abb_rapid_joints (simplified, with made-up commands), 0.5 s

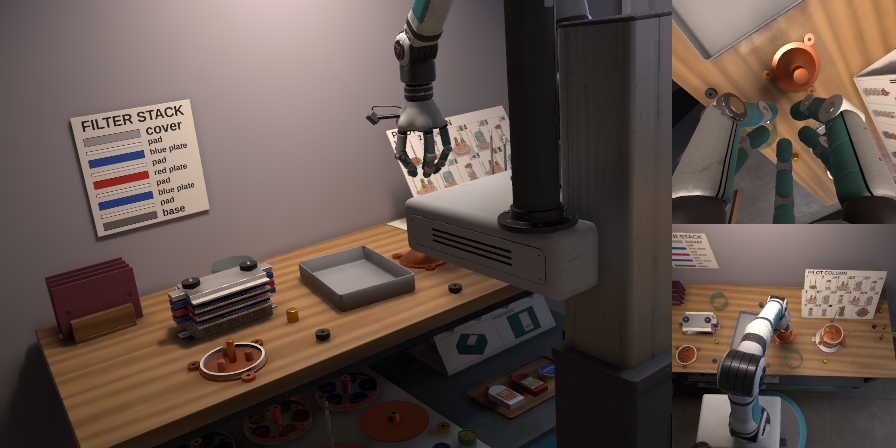R joints 11 12 121 -1 41 80, 506 -91 225, 9 -3 -100, 0 -100 3, 31, tips 0 -24 146, 22 -7 146, 14 19 147, -14 19 147, -22 -8 146. Torso joints 741. Base. Camera -559 731 515, 84 -47 -28, -51 -85 -12
MoveAbsJ [11.2,11.9,121.4,-1.1,41.4,79.6], v10, fine, tool0;
g_MoveTo 31.2;
Set_thumb [0.0,-23.6,146.2];
Set_index [22.4,-7.3,146.1];
Set_middle [13.7,19.3,146.5];
Set_ring [-13.5,19.3,146.6];
Set_little [-22.1,-7.5,146.2];
Set_torso [740.6];
Set_base [0.0,0.0,0.0];

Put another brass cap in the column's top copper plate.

MoveAbsJ [-8.1,12.0,128.9,-5.8,31.3,86.7], v300, fine, tool0;
g_MoveTo 31.4;
Set_thumb [0.0,-23.2,146.2];
Set_index [21.9,-7.5,146.3];
Set_middle [13.7,19.5,146.5];
Set_ring [-13.8,18.7,146.6];
Set_little [-21.7,-7.6,146.3];
Set_base [-0.1,-0.2,0.0];
